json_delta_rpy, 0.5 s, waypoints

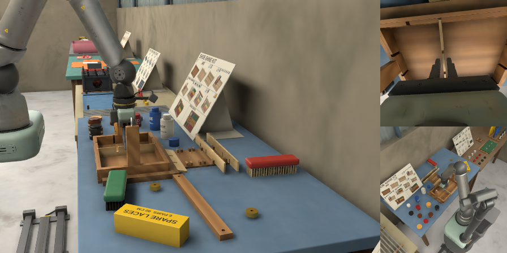R 405 -160 44, 1 0 -100, 0 -100 0, 16. Base. Camera 289 -1325 441, 25 93 -28, 96 -26 0

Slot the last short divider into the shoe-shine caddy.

{"arm": {"position": {"x": 16.6, "y": 3.9, "z": 70.8}, "rotation": {"roll": -0.1, "pitch": -0.3, "yaw": 11.0}, "grip": 0.04}}
